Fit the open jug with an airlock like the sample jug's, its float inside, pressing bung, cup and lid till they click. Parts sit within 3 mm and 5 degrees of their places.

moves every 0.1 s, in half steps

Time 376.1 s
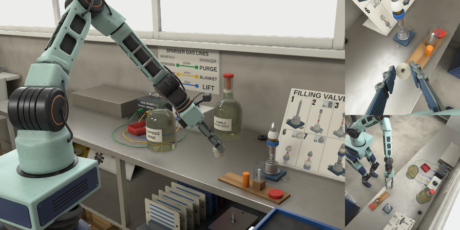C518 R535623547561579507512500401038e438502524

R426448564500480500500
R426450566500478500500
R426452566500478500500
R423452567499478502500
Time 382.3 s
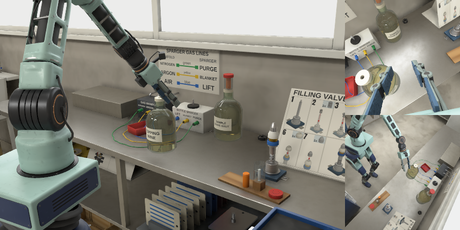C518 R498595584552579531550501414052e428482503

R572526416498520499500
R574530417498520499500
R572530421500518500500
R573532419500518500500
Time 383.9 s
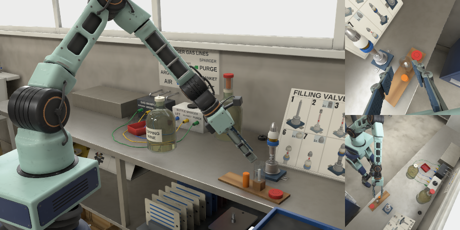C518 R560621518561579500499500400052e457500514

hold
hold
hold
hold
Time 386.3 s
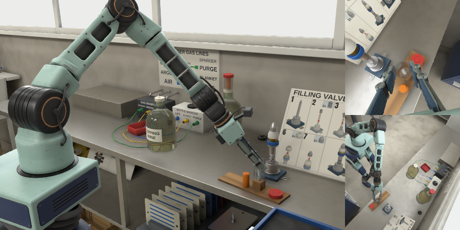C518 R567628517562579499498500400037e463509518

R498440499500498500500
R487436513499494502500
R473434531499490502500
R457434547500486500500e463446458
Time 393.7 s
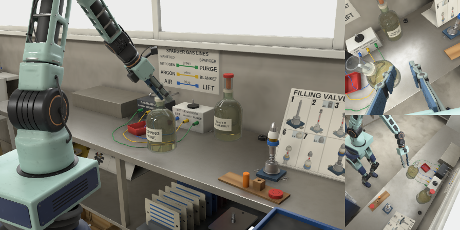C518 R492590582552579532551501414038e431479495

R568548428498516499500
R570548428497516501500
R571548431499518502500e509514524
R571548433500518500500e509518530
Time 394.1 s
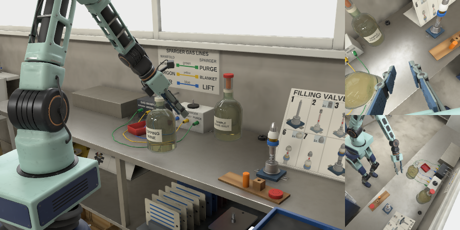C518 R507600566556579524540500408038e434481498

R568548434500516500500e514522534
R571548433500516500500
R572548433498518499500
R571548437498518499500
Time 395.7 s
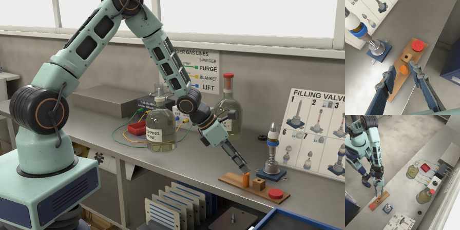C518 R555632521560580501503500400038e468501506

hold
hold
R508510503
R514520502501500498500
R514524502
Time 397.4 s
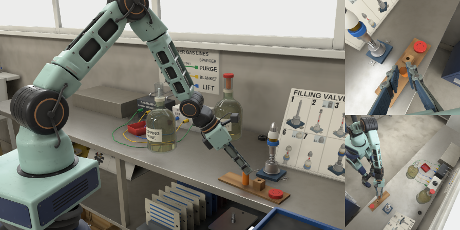C518 R557634522561579502503500400021e471503505

R473442517500492500500
R452434531500488500500
R436432540500486500500
R429436548499486502500e401460520
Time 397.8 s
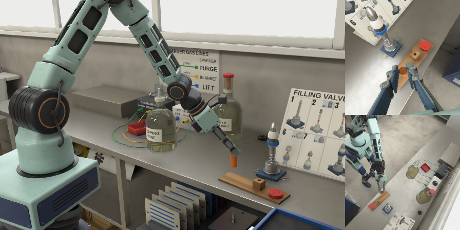C518 R546619529561579508513500401021e458493504

R429446548499486502500e396472529
R431452551500486500500e393482532
R436458546500488500500e388496539
R442462542500490500500e387508543
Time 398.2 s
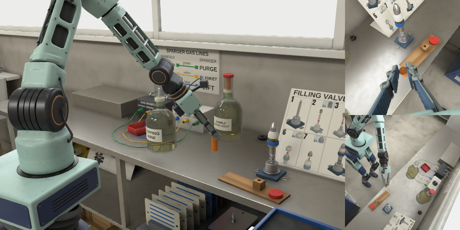C518 R532609539559579514523500403021e435488510

R443462544500490500500e393512536
R437458551498488499500e391514525
R431454555498486499500e392516515
R427450562500484500500e394516503
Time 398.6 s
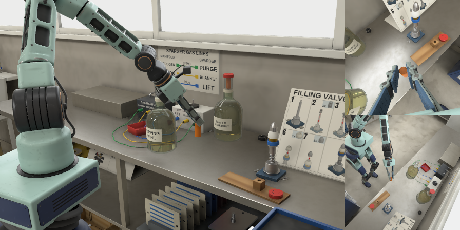C518 R518599551558579520533500405021e412491515

R426450564500484500500e404516496
R429452567500486500500e415516489
R429452569500486500500e424516488
R433452569500484500500
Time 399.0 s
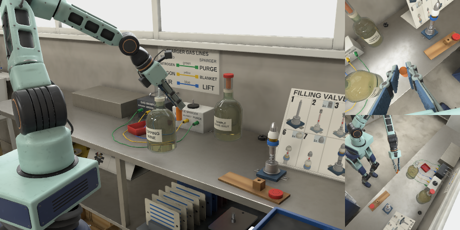C518 R502588566555579526543500410021e393494514

R434452571500484500500
R438452572500484500500
R439450577500484500500
R442450580500484500500
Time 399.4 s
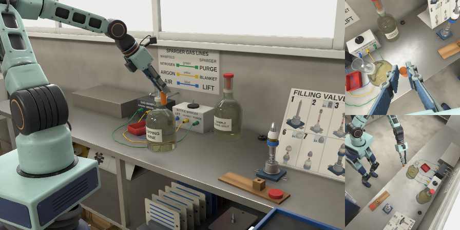C518 R488577582552579532554499416021e382498511

R448450582502484501500
R453448586502484501500
R460450582502486501500
R472458571502488501500
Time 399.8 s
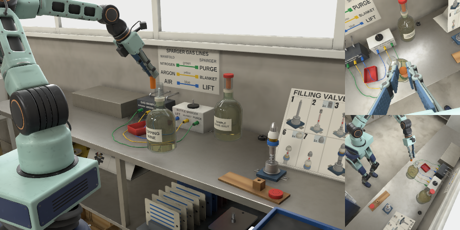C518 R477567600547580538563500422021e380500513

R482470553501490498500
R493484529
R497494508502498501500
hold
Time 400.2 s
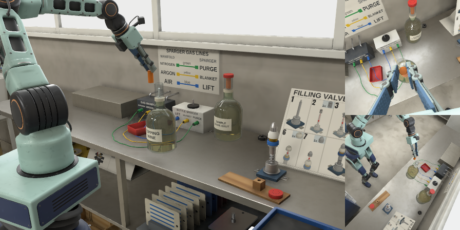C518 R476564605546579540565500424021e381501515

hold
R517500520
R533502540
R539510542
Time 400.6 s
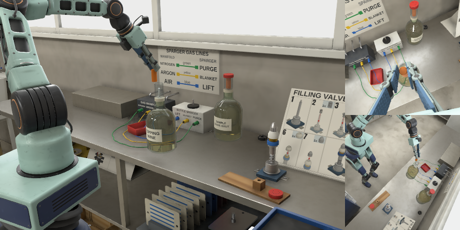C518 R480564610546580539565500424021e385503519

R529516533
R513520517
R503526505
R500532500
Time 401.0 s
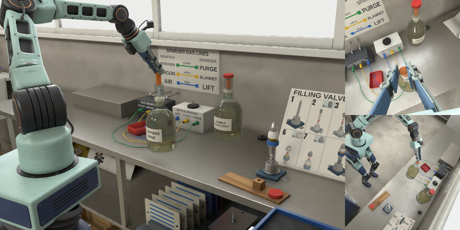C518 R483570614546580540565500424021e388506523

R500538500
R500536500
R498528499
R498516499
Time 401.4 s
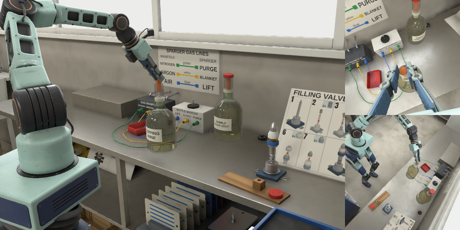C518 R483577613546580540565500424021e388508525

hold
hold
hold
R500500500500500500513
hold
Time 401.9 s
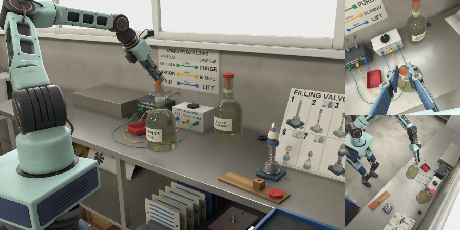C518 R483577614546580540565500424024e388508525

hold
hold
hold
hold
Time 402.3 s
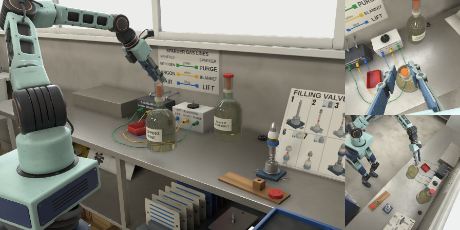C518 R483577614546580540565500424034e388508525

hold
hold
R497486491
R495474477500504500500
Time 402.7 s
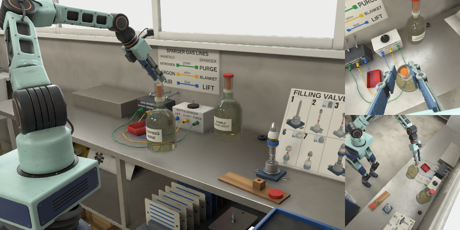C518 R483575612546579540565500424034e388507524

R504476455500508500500
R521492435500512500524
R541510421500514500500
R550522413498516499500
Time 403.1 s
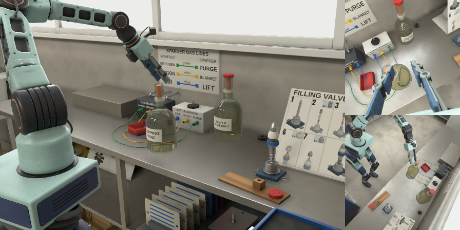C518 R489574598550579535558500418053e385503519

R557530411498518499500
R557534416500518500500
R560538414500518500500
R559538416498518499500
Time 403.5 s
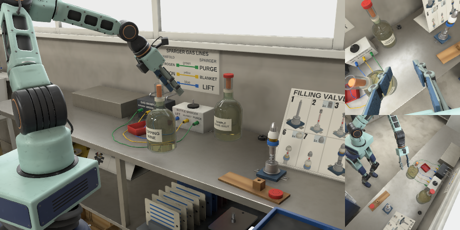C518 R502581579554579529546500411058e388500518

R560540419498518499500
R561542423500518500500
R562544421500518500500
R562544421498518499500e556490510
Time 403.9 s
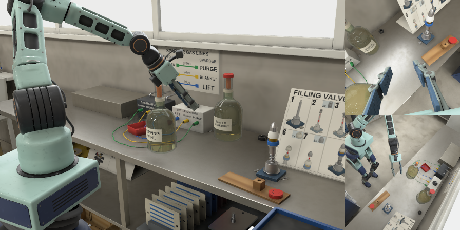C518 R515591561558579521534500406058e397498520

R563544424498518499500e562492510
R565546424500518500500e568494510
R564546426500518500500
R564546426500518500500
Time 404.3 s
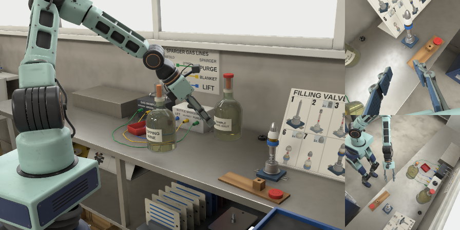C518 R530601545560579512521500402058e412497522

R564548428500518500500
R566550427501518498500
R567550431501516498500
R569550432500516500500
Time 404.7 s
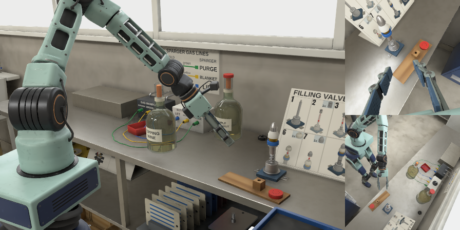C518 R544612529561579505507500400058e433496520

R564546441500516500500
R558546445500516500500e566536511
R560546446500516500500e543564542
R569552445501516498500e549576542
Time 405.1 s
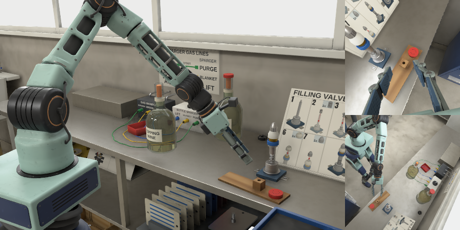C518 R557623516561579497495500400058e449504522

R575558445501518498500e566570522
R576560449501518498500e578560500
R564554464500514500500e570552493
R549542478498510499500e546550502
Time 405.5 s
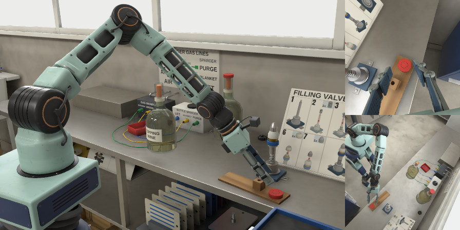C518 R572636506560579490483500401058e465517523

R528524490499506497500e520538509
R511508499e504518506
Re499504502
hold
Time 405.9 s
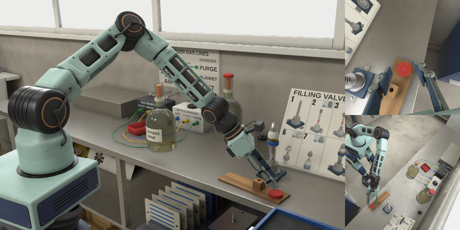C518 R574638505561578488481500402058e467522525

hold
hold
R506520500500504500500
R515540499500508500500
R517544499
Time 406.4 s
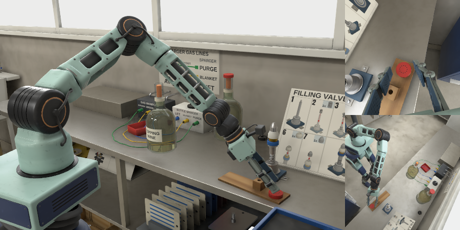C518 R576642505561578487479500402058e468528527

R513534500
R507518498
hold
hold
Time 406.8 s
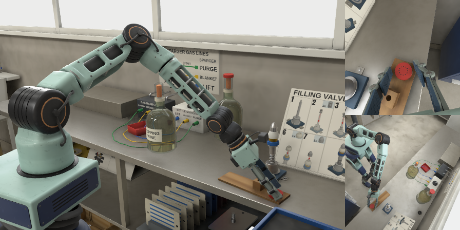C518 R577647505560578486478500402058e471531526

R500500500
R500500500500500500460
R500500500500500500460
R500500500500500500460
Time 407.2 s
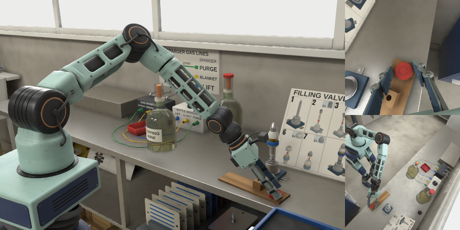C518 R577647505561578486478500402049e471531526

R500500500500500500460
R500500500500500500490
R500500500500500500490
R500496500500500500490
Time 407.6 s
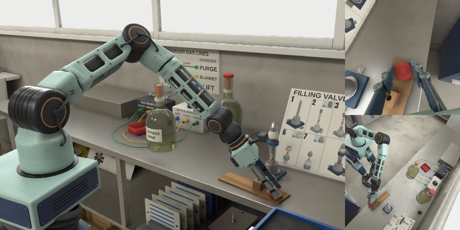C518 R577647505561578486478500402044e471531526

R498478499
R495456503500496500500
R488438511500492500500
R479428518499488502500
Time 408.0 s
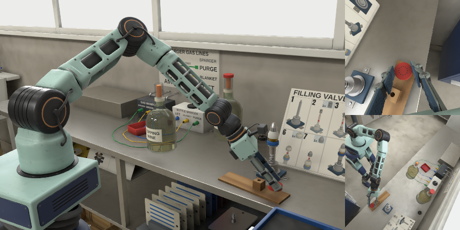C518 R576639506561578488481500402044e468525526

R467422531499486502500
R455422540500484500500
R448426548500484500500
R443430553502484501500
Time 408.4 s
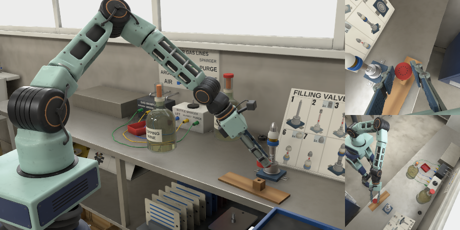C518 R568621515562578496493500400044e456511524

R439436558500484500500
R438440560499484502500
R435444563499484502500
R435446563500484500500
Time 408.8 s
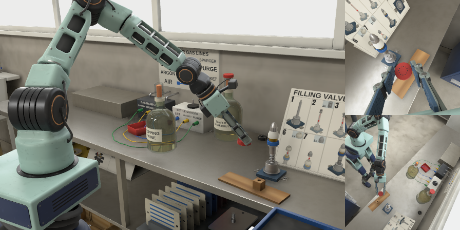C518 R554608528562579503506500400044e438502524

R434450565500482500500
R434452567499482502500
R434454567500484500500
R432456566500484500500
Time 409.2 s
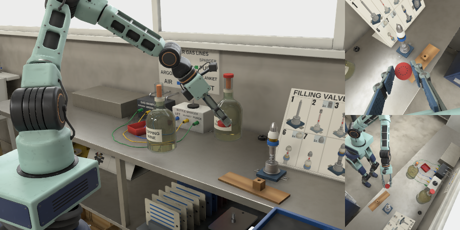C518 R540596542561578512519500402044e421497523

R432458566500484500500
R431458568500484500500
R433460570500482500500
R431462570500482500500
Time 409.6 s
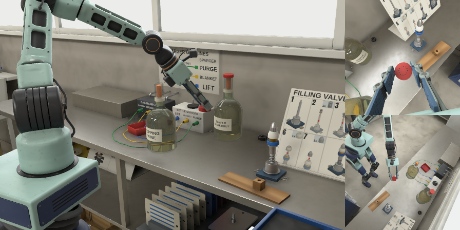C518 R524587558559578519531500405044e405496521

R431464570499484502500
R431466570499484502500
R430468572500482500500
R428468573502482501500e460498481
